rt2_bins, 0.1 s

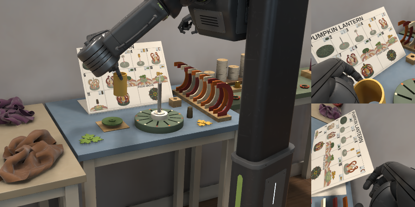R 573 -326 1112, 0 0 -100, 82 58 0, 15, tips 14 20 91, 15 59 92, 6 37 62, -8 34 55, -18 33 50. L 487 134 1018, -20 -38 -90, -89 45 0, 33, tips 13 -7 105, 13 -69 105, 6 -37 54, -8 -35 48, -18 -35 44. Base. Camera -771 1034 1472, 71 -61 -35, -65 -76 1

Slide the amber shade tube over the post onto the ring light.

0 128 128 128 128 128 128 205 128 128 128 128 128 128 128 128 128 128 128 128 128 128 128 120 115 140 128 128 122 198 128 128 128 128 128 128 128 128 128 128 128 128 128 128 128 128 128 128
